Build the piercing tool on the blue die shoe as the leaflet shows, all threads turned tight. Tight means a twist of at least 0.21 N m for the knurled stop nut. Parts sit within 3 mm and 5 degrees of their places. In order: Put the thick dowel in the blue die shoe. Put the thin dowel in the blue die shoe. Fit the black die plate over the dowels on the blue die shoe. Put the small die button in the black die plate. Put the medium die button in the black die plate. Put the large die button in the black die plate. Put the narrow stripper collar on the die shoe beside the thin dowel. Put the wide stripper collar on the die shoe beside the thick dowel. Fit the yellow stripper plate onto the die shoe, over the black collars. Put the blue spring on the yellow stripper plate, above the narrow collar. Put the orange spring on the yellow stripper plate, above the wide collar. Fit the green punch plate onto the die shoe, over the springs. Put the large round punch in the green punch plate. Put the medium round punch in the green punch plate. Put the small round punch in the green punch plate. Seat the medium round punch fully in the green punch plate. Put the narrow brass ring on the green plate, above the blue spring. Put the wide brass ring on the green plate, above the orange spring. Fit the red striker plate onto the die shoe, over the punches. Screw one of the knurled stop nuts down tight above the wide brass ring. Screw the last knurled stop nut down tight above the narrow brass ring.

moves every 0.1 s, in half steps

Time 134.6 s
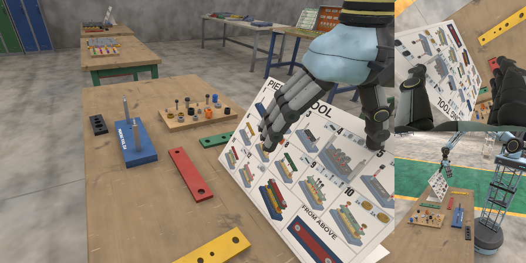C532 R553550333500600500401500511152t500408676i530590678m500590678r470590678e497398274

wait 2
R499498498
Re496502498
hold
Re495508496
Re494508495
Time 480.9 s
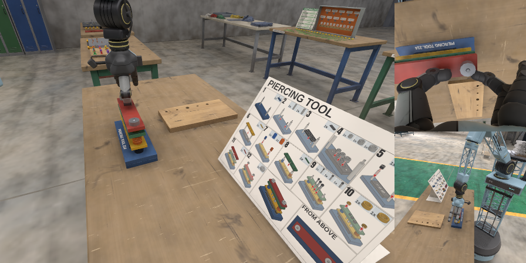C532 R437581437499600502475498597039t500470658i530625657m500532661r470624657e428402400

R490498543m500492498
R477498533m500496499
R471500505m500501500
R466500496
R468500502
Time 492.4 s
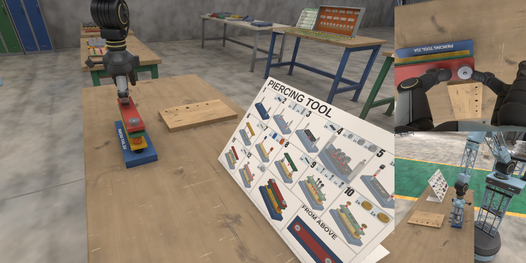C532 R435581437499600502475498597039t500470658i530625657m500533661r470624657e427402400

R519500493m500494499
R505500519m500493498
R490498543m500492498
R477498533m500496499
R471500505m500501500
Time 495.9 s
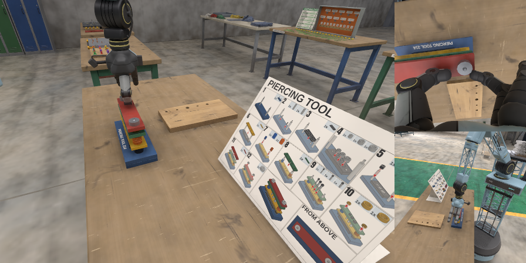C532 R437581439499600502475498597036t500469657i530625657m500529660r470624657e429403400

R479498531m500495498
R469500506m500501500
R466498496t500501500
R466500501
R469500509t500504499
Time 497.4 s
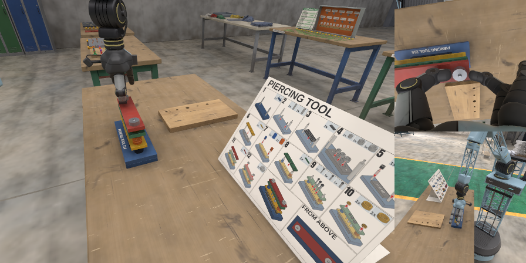C532 R432581439499600502475498597035t500469658i530625657m500528660r470624657e425403401

Rt500505500m500495500
hold
R500502500t500501500
Rt500498500m500496500
Rt500501499i500499501m500496499r500499501
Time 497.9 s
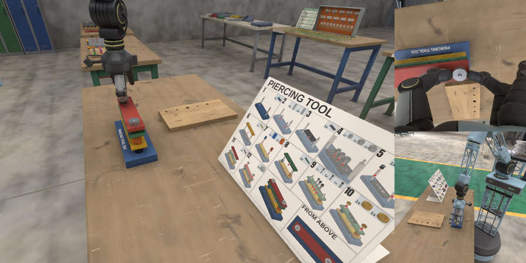C532 R432581439499600502475498597029t500471658i530625657m500523660r470624657e425403401

R500500500t500507497i500494505m500489495r500495505
Rt500513494i500493506m500482490r500493506
Rt500513494i500492506m500481490r500493506
Rt500514494i500492506m500480490r500492506
Ri500492506r500492506
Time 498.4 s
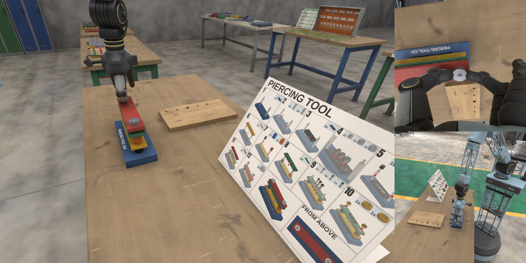C532 R432582439499600502475498597025t500474657i530615664m500522659r470616664e425403402

Ri500492505r500492506
Ri500492505r500492505
R500500500500502500500i500492505r500492505
R500500500500510500500i500492505r500493504
R500498500500522500500i500492505r500493504
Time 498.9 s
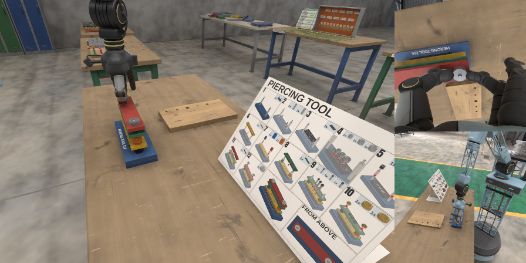C532 R432582439499600502480498598025t500474657i530603672m500522659r470604672e425403402

R500498500500536500500i500491504r500494503
R500500500500546500500
R500500500502548499500i500495502r500496502
R500498500502548499500m500479490r500496502
R500498500500550500500
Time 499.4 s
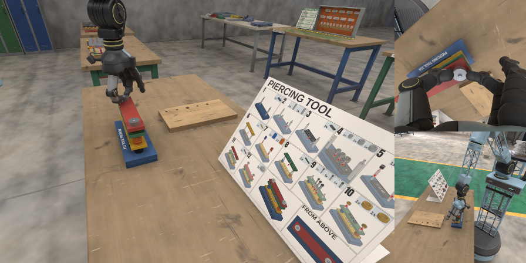C532 R432581439500600502523498597025t500474657i530595676m500522659r470597675e420402404

R500500500500550500500
R500500500500548500500
R500500500500548500500
R500500500500550500500
R500498500500550500500
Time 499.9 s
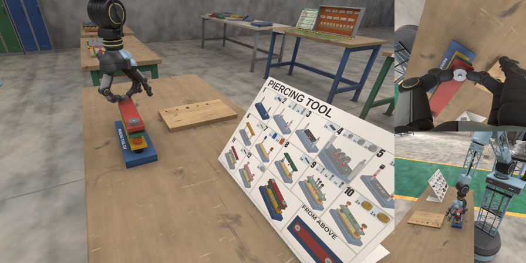C532 R433581439501600502564498577025t500474657i530595676m500522660r470596676e414403406

R500500500500550500500
R500500500500550500500
R502500499500550500500
R500500497500550500500
R502500496502550499500
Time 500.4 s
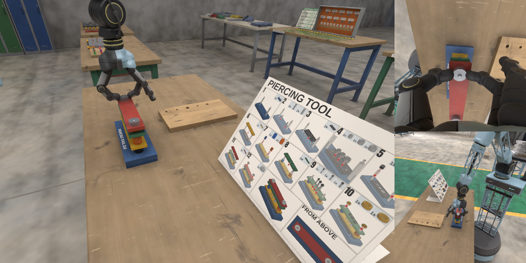C532 R433581439502600501592498539023t500475657i530595676m500521659r470596676e408403408

R499500498502548499500
R499500498500548500500
R499502498500550500500
R499502498500550500500
R499502498500546500500
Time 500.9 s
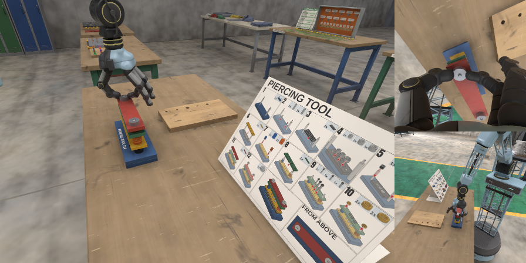C532 R433581439502600500600498494023t500475657i530595676m500521660r470596676e402404410

R499504498500530500500
hold
R500500500500496500500
hold
hold
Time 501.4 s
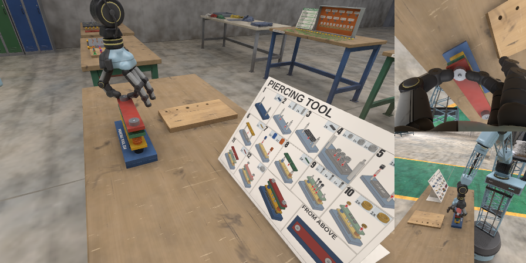C532 R433581440502600501599498489023t500475657i530595676m500521660r470596676e401404411

hold
hold
R499500498500522500500
R498500497500540500500
R498500497500530500500t500512494m500479487r500499500
R498502494
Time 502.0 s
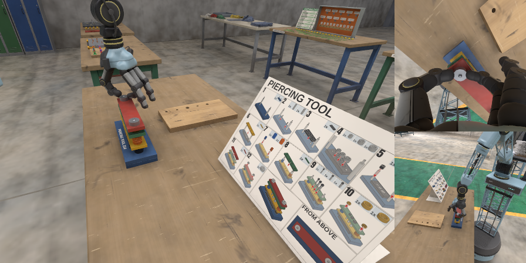C532 R433581440502600500596498471024t500475657i530595676m500522661r470595676e398404411

hold
hold
R498502494500516500500
R498502494500528500500
R497502492498520501500
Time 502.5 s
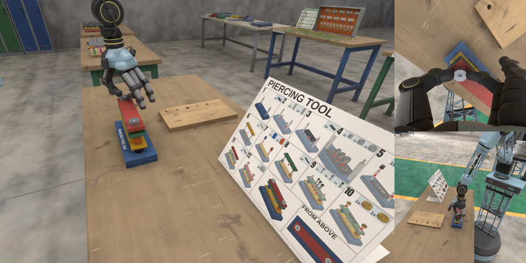C532 R433581440502600501592498460024t500475657i530595676m500522661r470595676e397405412

hold
R495502491500504500500
hold
hold
R499500498500500500500
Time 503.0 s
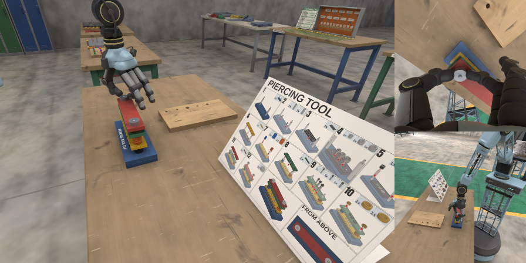C532 R433581440502600501591499459024t500475657i530595676m500522661r470595676e397405412

hold
Rt500511495m500478485r500499500
hold
R500500500500500500500
hold
hold
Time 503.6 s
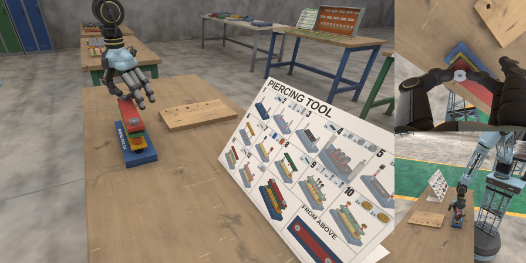C532 R433581440502600501592499460024t500475657i530595676m500522661r470594676e397405412

hold
Rt500510496m500479487
R498502497499500498500t500505498m500489494
R497502492497498500500t500499500m500499500
R495502491497500500500m500501500
R495502491499504498500t500499500
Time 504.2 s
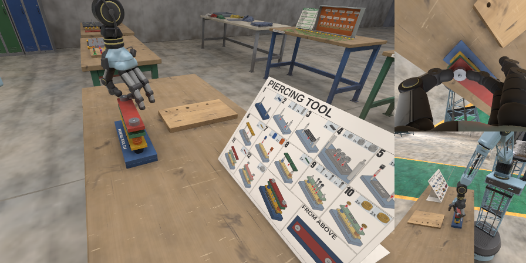C532 R433581440502600500592498460026t500474657i530595676m500523661r470594676e396405412

R496500495t500499500m500502500
R499496498500502500500t500498500i500502499m500502500r500502499
R500492500t500494501i500505497m500506500r500506498
R500488500t500492501i500517491m500508499r500515492
R500482500t500495501i500520488m500506499r500517491
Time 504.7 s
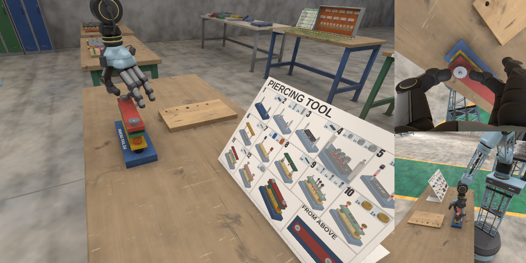C532 R433579439502600500591498458038t500468658i530604671m500530661r470603672e395404411

R500474500i500517490m500502499r500516490
R500464500i500513491r500515490
R500456500i500510493r500512490
R502450499i500507494r500509493
R500446500
